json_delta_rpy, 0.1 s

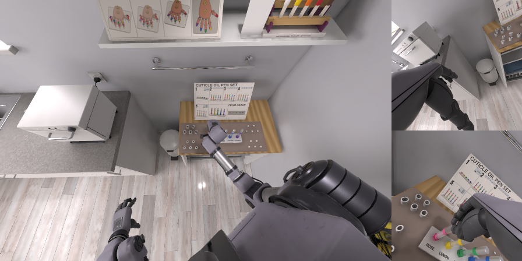R 419 -328 162, 1 -1 -100, 80 -60 1, 0, tips 15 42 122, 21 56 124, 5 51 122, -11 40 61, -27 38 55. L 301 259 229, 0 0 -100, -97 26 0, 96, tips 15 12 123, 26 -105 124, 5 -106 125, -16 -106 122, -40 -102 103. Base. Camera 206 -37 961, 31 -25 -92, -63 -78 0

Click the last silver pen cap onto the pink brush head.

{"right": {"position": {"x": 1.1, "y": -0.7, "z": 3.8}, "thumb": {"thumb_x": 0.0, "thumb_y": 1.1, "thumb_z": -1.0}, "index": {"index_x": -0.1, "index_y": -1.9, "index_z": -0.4}, "middle": {"middle_x": 0.0, "middle_y": -0.8, "middle_z": -1.0}}}
